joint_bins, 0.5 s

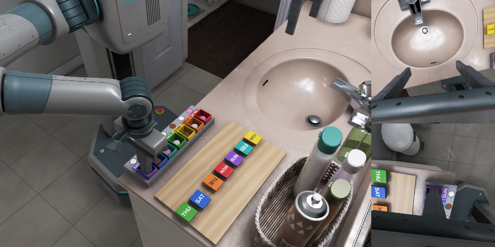R joints 116 58 -124 122 -84 73 -36, 501 -327 40, 0 0 -100, -100 -9 0, 0. L joints 114 49 -91 106 110 -102 58, 550 282 243, 0 0 -100, 0 -100 0, 128. Torso joints 584. Camera 899 -579 726, -47 48 -74, 71 70 0

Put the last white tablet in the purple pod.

129 126 129 130 129 129 131 0 128 128 128 128 128 128 128 255 128
